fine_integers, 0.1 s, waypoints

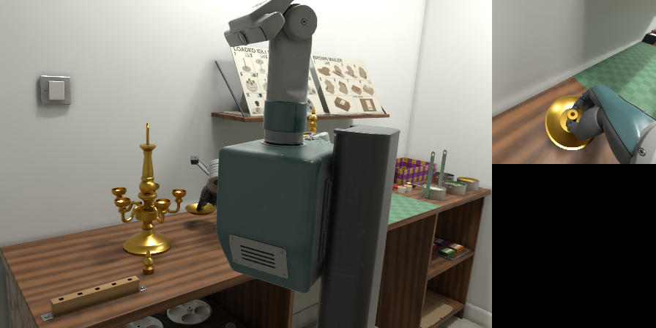R 591 -506 73, 50 10 -86, 18 -98 -1, 7, tips 14 32 123, 15 62 124, 6 45 62, -10 42 56, -22 41 51. Base. Camera -235 632 534, 48 -85 -21, -86 -50 5
59065,-50555,7264,-29632,-2670,-8038,682,1443,3201,12334,1539,6243,12430,644,4522,6241,-1004,4232,5613,-2160,4134,5113,0,0,0

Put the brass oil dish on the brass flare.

59069,-50221,14022,-28714,-5590,-7907,0,1715,5348,11458,1915,4078,11589,642,4526,6233,-961,4119,5709,-2119,4133,5111,-18,44,-3
